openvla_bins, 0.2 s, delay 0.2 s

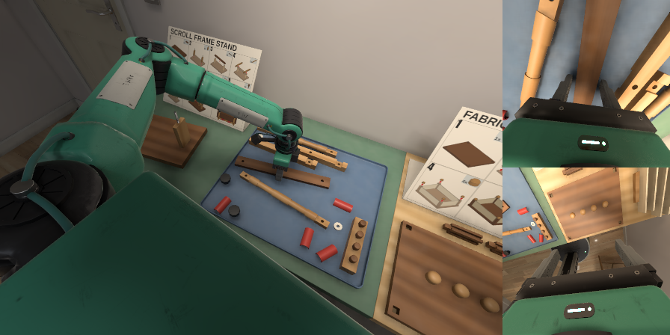R 500 108 246, 0 60 80, 80 47 -36, 110. L 103 10 786, -1 60 80, 30 -76 57, 54. Base. Head 37 53. Camera 650, 0 -60 -80

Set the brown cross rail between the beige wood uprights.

128 128 128 128 128 128 255 128 128 128 128 128 128 33 128 128 128 128 128
